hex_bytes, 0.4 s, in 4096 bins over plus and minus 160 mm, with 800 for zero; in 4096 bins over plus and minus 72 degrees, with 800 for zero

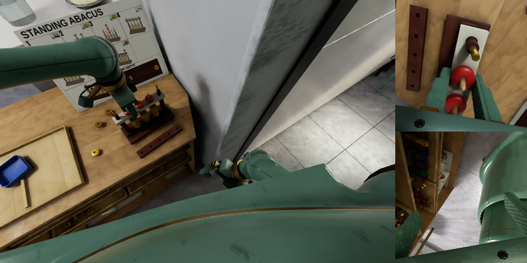R 64 646 119, -57 82 -6, 75 48 -46, 110. L -220 459 312, 0 100 0, -63 0 78, 29. Camera 1323, 0 89 45, 100 0 0

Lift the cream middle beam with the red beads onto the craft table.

80080080080080080000080080062B800800800FF3
